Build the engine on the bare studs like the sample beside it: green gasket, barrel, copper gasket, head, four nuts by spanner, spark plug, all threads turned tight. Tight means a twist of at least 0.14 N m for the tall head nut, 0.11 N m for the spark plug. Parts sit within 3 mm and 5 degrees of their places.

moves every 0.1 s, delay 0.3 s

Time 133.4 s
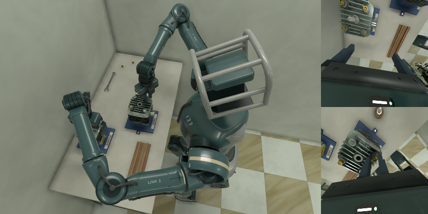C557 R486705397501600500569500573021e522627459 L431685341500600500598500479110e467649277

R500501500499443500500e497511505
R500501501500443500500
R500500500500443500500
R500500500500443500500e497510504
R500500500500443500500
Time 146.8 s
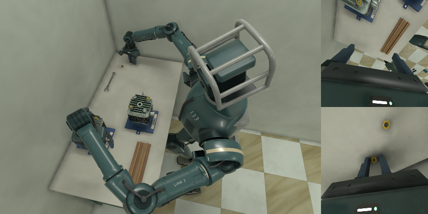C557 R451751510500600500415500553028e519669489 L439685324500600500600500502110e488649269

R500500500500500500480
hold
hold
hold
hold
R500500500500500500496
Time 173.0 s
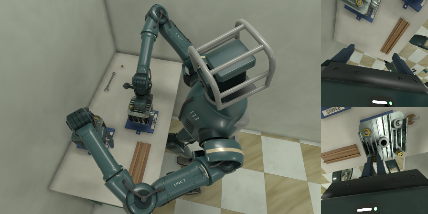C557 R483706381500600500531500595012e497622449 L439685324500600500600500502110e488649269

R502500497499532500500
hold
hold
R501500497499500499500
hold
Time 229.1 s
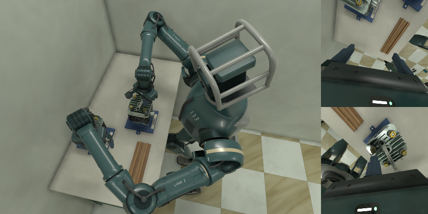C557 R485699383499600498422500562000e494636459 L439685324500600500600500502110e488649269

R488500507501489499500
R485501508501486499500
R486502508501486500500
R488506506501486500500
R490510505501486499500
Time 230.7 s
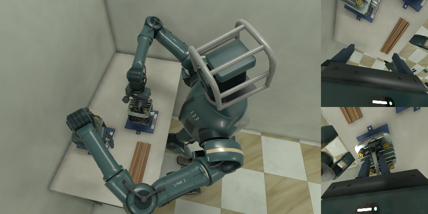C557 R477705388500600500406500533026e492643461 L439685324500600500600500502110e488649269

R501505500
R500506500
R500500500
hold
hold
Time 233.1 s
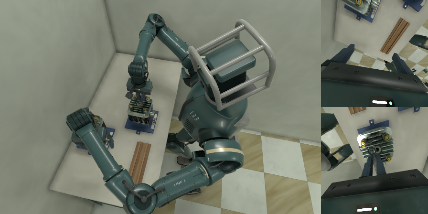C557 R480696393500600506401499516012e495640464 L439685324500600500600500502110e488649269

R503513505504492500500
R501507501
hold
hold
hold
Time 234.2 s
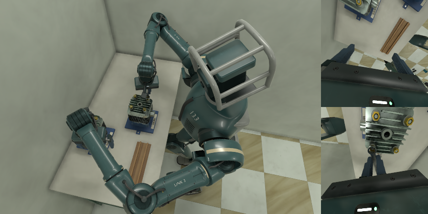C557 R485701403497598518401499485012e498642468 L439685324500600500600500502110e488649269

hold
R501501501
R501501501
R501501501
R501501501
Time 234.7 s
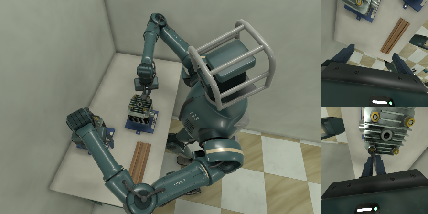C557 R485702403497598519401500485012e497643467 L439685324500600500600500502110e488649269

R502501501
R502501502
R501501502
R500501503
R500501503499500499500
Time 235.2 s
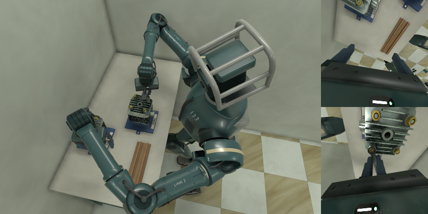C557 R485703404496598518401499485012e497643468 L439685324500600500600500502110e488649269

R500501503497500499500
R500501502495500499500
R500502502494500499500
R500503501493500498500
R500503501494500498500
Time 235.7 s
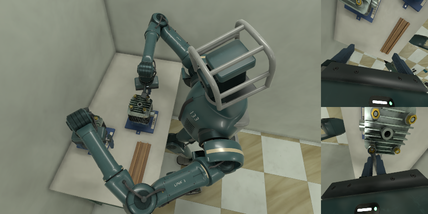C557 R485703404497599515401499485012e499645470 L439685324500600500600500502110e488649269

R500503501496500499500
R500502500497500500500
R500502500
R500501499499500500500
R500501499
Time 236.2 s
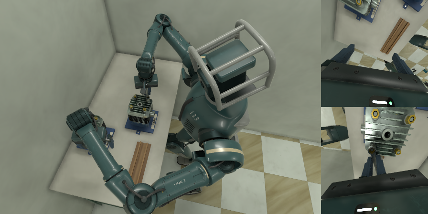C557 R485704404500600503401500485012e503649476 L439685324500600500600500502110e488649269

R500502500
hold
R500501500
hold
hold
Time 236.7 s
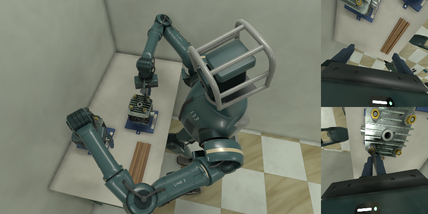C557 R485705404500600501401500485012e504650477 L439685324500600500600500502110e488649269

hold
R502500500500507500500
R504500500500514500500
R504500499500517500500
R504500499500517500500
R504500499500517500500
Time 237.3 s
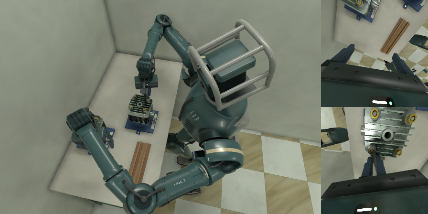C557 R485706404500600501401500489012e504650477 L439685324500600500600500502110e488649269

R504500499500517500500
R504500498500517500500
R504500498500516500500e500494497
R504500498500516500500
R504500498500517500500
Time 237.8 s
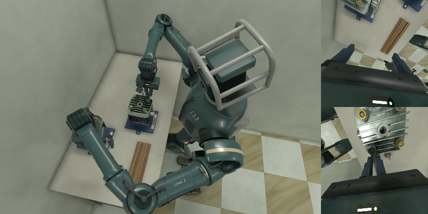C557 R488706404500600501402500522012e504649477 L439685324500600500600500502110e488649269

R504500497500517500500
R503500497500517500500
R503500497500517500500
R503500497500517500500
R503500496500517500500
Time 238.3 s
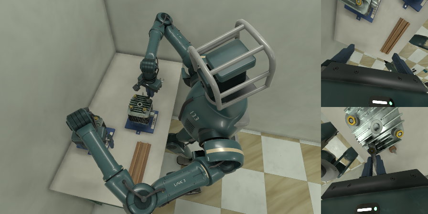C557 R490706403501600502415500552012e504647476 L439685324500600500600500502110e488649269

R503500496500517500500
R503500496500517500500
R502500496500517500500e500494498
R502500495500518501500e499493496
R502500495500517501500e499495497
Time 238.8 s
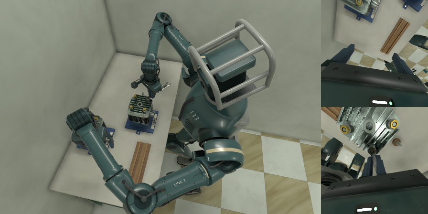C557 R492706402502600502436500577012e503646475 L439685324500600500600500502110e488649269

R501500497499511500500
hold
hold
hold
R499500500499496500500
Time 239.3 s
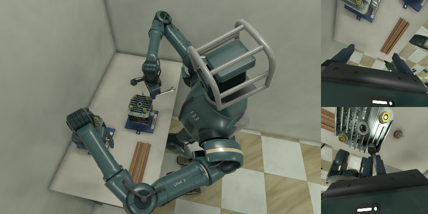C557 R493706400502600501459499591012e503644474 L439685324500600500600500502110e488650269

R499499501499491500500
R499494501500492500500
R500488500500495500500
R499485499500486499500
R497484498501474499500
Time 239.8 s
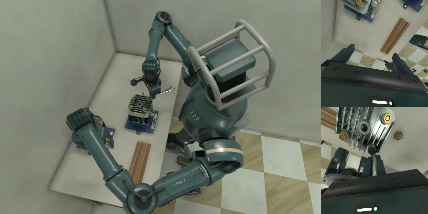C557 R492705401502600501452500588012e504645475 L439685324500600500600500502110e488649269

R493485496502469498500
R490487495502468498500e491493489
R487490494502467498500
R486492494502467499500
R485494493502467499500
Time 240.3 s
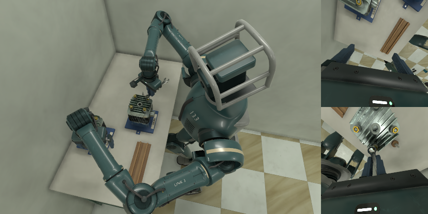C557 R490697399503600504422500562012e502643472 L439685324500600500600500502110e488649269

R484494492502467499500
R484496492502467500500e489499487
R484497492502467500500e491498488
R483497492502467500500
R483498491502468501500
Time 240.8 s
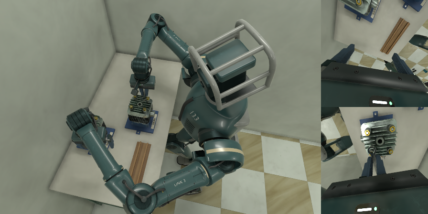C557 R482693395501600509400501503012e496642466 L439685324500600500600500502110e488649269

R483498491502468501500
R483499492502467501500
R483500491501467501500
R483501491501467502500e495503494
R483502491501467502500e496503495
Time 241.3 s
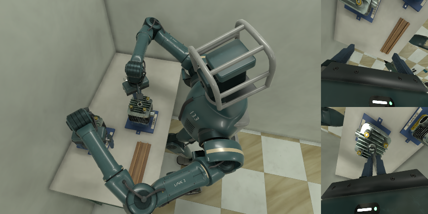C557 R473692391493599511417501444012e490643459 L439685324500600500600500502110e488649269

R484503490501467502500e496505497
R485507491501467502500
R486509492501467502500
R490513494500468502500
R494514496499471502500
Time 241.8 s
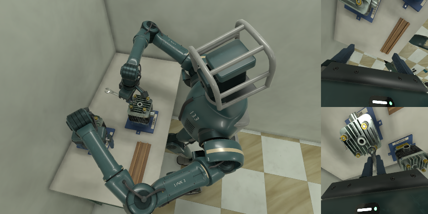C557 R463694385484599505467500406012e487646456 L439685324500600500600500502110e488649269

R498511498500482501500
R500506499500494501500
hold
hold
hold
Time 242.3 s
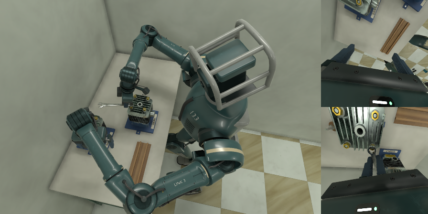C557 R460700383481598497514500401012e486652458 L439685324500600500600500502110e488649269

R500502500
R500505498
R500506498
hold
R500501500
R500501500
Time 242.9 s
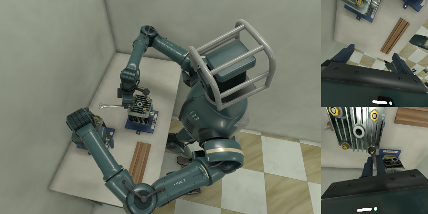C557 R460702382480598497514500401012e486653458 L439685324500600500600500502110e488649269

hold
R499501501
hold
R498501502
hold
R498501501
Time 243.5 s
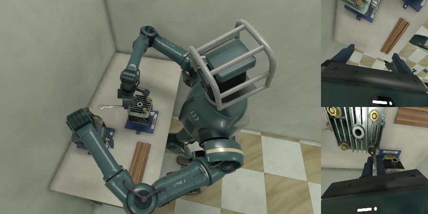C557 R460702382480598497514500401012e486654458 L439685324500600500600500502110e488649269

hold
R498500500
R498501500501500499500
R498501499501500498500
R498501499500500496500
R498501499500500494500
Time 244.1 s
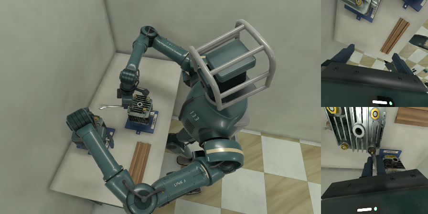C557 R459703383480598497514500401012e486654458 L439685324500600500600500502110e488649269

R498502499501500494500
R498502499501500494500
R499502499500500494500
R499502499500500496500
R500501499
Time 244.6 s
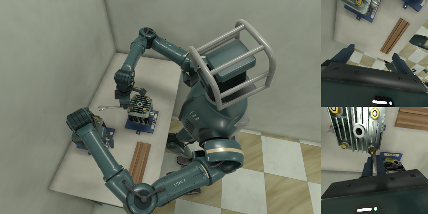C557 R459704382490600499514500401012e484655456 L439685324500600500600500502110e488649269

R500501499500500500500
R500501500
R500502500
hold
R500501500
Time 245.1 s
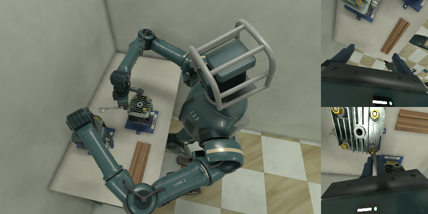C557 R459705382497600500514500401012e483655454 L439685324500600500600500502110e488649269

R500501500
hold
hold
hold
R500500501500506500500
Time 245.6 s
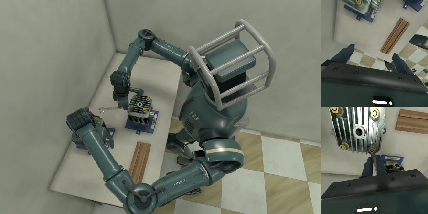C557 R459705382497600500514500401012e483656454 L439685324500600500600500502110e488649269

R500500503500513500500
R500500503500516500500
R501500503500516500500
R501500503500516500500
R501500503500516500500
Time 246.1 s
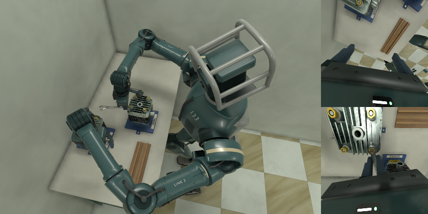C557 R459706383497600500501500400012e484656455 L439685324500600500600500502110e488649269

R501499503500516500500
R501499503500516500500
R502499503500516500500
R502499503500516500500
R502500503500516500500
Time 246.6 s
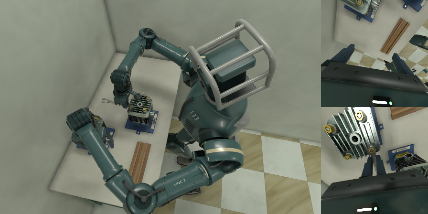C557 R459706386498600501471500404012e484656456 L439685324500600500600500502110e488649269

R502500502500516500500
R503500502500516500500
R503500502500516500500e502495501
R503500502500516499500
R503500502500517499500
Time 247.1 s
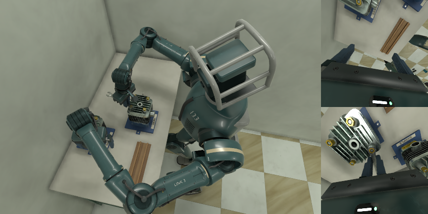C557 R460706387497600501444500417012e485655458 L439685324500600500600500502110e488649269

R504500502500517500500
R504500501500516500500
R503500501500512499500
R502500500500509499500
R502500500500507499500
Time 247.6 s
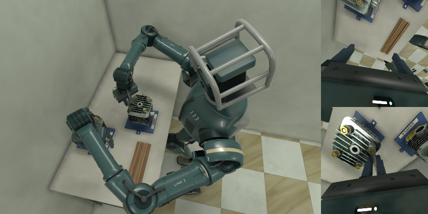C557 R461706389498600502422499438012e487654459 L439685324500600500600500502110e488649269

R502500500499507500500
R502500500499507500500
R502500500500506499500
R501500499500504499500
R501500499
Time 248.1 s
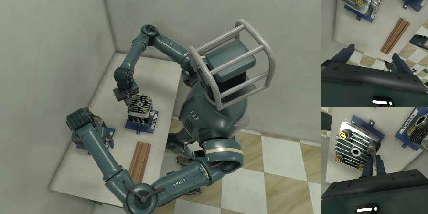C557 R462706390498600502414499449012e487653460 L439685324500600500600500502110e488649269

hold
hold
R500500499500496499500
R499499498500492499500
R499494498500493500500
R500488501500498501500
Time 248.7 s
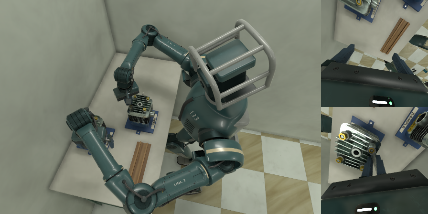C557 R462706390498600502413500451012e487653460 L439685324500600500600500502110e488649269

R505479511503508502500
R509473523507518503500
R512480532508520503500e516484514
R513493535508519503500
R510507527507516502500
